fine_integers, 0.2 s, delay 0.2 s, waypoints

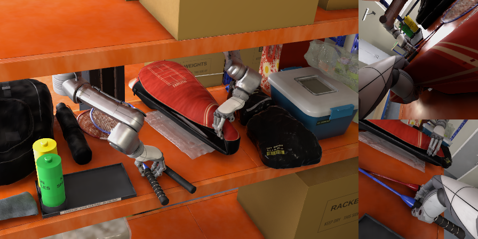R 706 -419 18, -9 4 -100, 34 94 0, 19, tips 15 31 134, 24 66 135, 7 66 135, -11 66 131. L 770 -89 67, 16 -13 -98, 16 98 -10, 1, tips 17 -41 129, 23 -59 131, 8 -59 138, -11 -79 131. Base. Camera 1604 -1269 1064, -56 62 -55, 72 69 5
70631,-41939,1839,-5233,-30013,-325,1884,1537,3097,13371,2371,6599,13506,663,6603,13480,-1092,6567,13132,76984,-8946,6655,2189,29605,-1742,137,1747,-4122,12915,2282,-5855,13128,781,-5904,13822,-1123,-7928,13058,0,0,0

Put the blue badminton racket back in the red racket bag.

70692,-42027,1897,-5428,-29964,-293,456,1945,7434,11306,2154,4281,12502,564,5444,12894,-1082,5906,12890,77124,-9089,7055,2314,29636,-1773,0,1665,-4779,12764,2346,-5595,13128,587,-4369,13094,-1123,-7604,13053,1,9,-1
